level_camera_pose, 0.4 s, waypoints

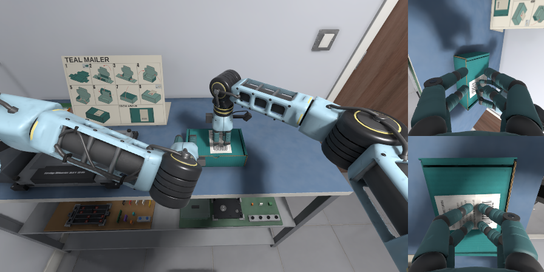R 58 445 420, 0 100 1, 2 1 -100, 6, tips 19 -12 131, 19 10 131, -19 10 131, -19 -12 132. L -48 376 308, -2 64 77, -1 -77 64, 26, tips 18 21 131, 19 -21 131, -19 -21 131, -19 21 131. Base. Head 0 45. Camera 1377, 0 71 71, 100 0 0
R515611355500600501502501400006t500500500i500500500m500500500r500500500 L488594327498564577499423564026t500500500i500500500m500500500r500500500 B500500500 E500500

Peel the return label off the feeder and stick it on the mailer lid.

R515612349500600500502500400004t500503500i500501500m500501501r500502500 Li500499500 E499500
